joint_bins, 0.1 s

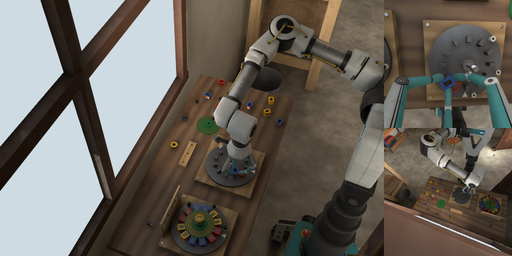R joints 104 6 -111 96 -83 73 21, 417 102 74, 5 -7 -100, -41 -91 5, 22, tips 0 -17 199, 15 9 199, -16 9 199. Torso joints 354. Base. Camera 147 951 1386, 30 -56 -77, -89 -46 0

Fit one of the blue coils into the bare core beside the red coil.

128 128 128 128 128 128 128 11 128 128 128 128 128 128 128 128 128 128 128 128 128
